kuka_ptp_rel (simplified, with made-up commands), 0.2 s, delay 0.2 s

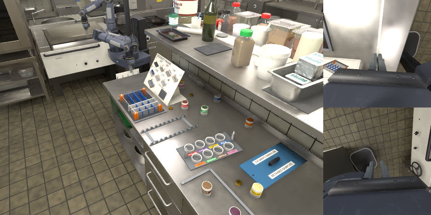R joints 75 -16 34 115 -6 65 -21, 261 -401 252, 1 0 -100, -29 -96 0, 18. L joints -18 73 -113 127 71 79 -124, 243 420 114, 0 0 -100, -17 -99 0, 3. Torso joints 580. Base. Camera 1172 1979 1009, -51 -62 -59, -77 64 0

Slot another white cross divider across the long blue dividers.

R: PTP_REL {A1 -0.01, A2 -0.10, A3 -0.19, A4 0.06, A5 0.10, A6 -0.01, A7 -0.22}
L: PTP_REL {A1 -0.01, A2 -0.06, A3 -0.08, A4 0.12, A5 -0.03, A6 -0.01, A7 -0.14}
L: GRIP(0.0)
SET_base({forward 36.8, left -1.7, turn_left 0.08})
